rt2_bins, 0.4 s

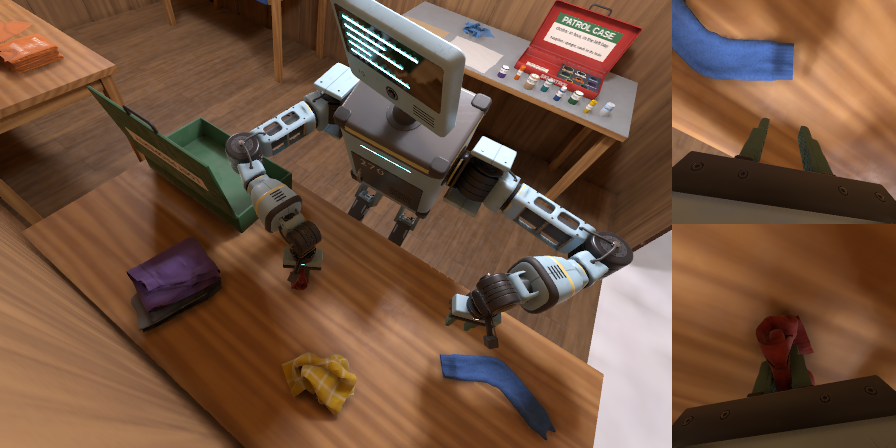R 476 -45 29, 0 1 -100, 55 -84 -1, 15. L 369 407 119, 0 0 -100, 37 -93 0, 41. Base. Camera 846 219 941, -53 -26 -81, -57 81 11

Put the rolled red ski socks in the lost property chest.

0 125 125 159 128 128 128 236 128 128 128 128 128 128 160 128 128 128
